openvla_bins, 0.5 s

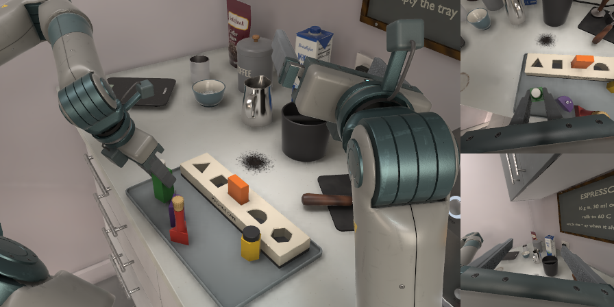R 130 -129 584, -3 -52 86, 96 22 17, 128. L -137 47 902, 33 50 80, 76 37 -54, 29. Camera 619, -1 -82 -58

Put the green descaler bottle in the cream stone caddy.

128 128 128 128 128 128 255 188 95 118 129 155 145 37
